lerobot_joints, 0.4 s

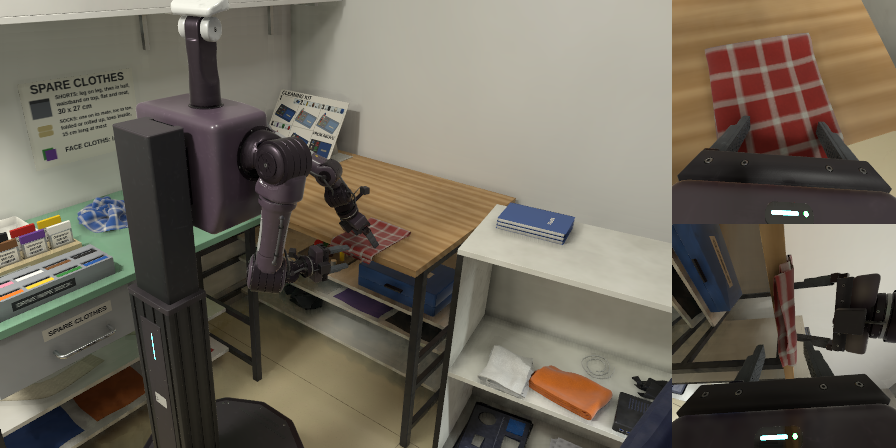R joints -6 -7 -44 65 68 16 -71, 485 -90 789, 94 -34 -4, 4 -1 100, 55. L joints 79 0 -114 66 -41 -25 -47, 592 -96 819, 51 -19 -84, -35 -94 0, 96. Torso joints 751. Base. Camera -770 -1034 1661, 71 55 -43, 62 -78 2
{"right_j1.pos": -5.7, "right_j2.pos": -6.9, "right_j3.pos": -43.6, "right_j4.pos": 64.8, "right_j5.pos": 67.7, "right_j6.pos": 16.3, "right_j7.pos": -71.3, "right_grip.pos": 50, "left_j1.pos": 79.3, "left_j2.pos": -0.3, "left_j3.pos": -113.5, "left_j4.pos": 66.5, "left_j5.pos": -40.7, "left_j6.pos": -24.9, "left_j7.pos": -46.9, "left_grip.pos": 87, "t1.pos": 751.1, "forward.pos": 0.0, "left.pos": 0.0, "turn_left.pos": 0.0}

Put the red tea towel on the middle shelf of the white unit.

{"right_j1.pos": -4.5, "right_j2.pos": -6.8, "right_j3.pos": -42.9, "right_j4.pos": 64.2, "right_j5.pos": 66.8, "right_j6.pos": 15.7, "right_j7.pos": -71.3, "right_grip.pos": 50, "left_j1.pos": 79.2, "left_j2.pos": -0.5, "left_j3.pos": -113.6, "left_j4.pos": 66.1, "left_j5.pos": -40.7, "left_j6.pos": -24.9, "left_j7.pos": -47.0, "left_grip.pos": 87, "t1.pos": 751.0, "forward.pos": 0.1, "left.pos": 0.0, "turn_left.pos": 0.0}
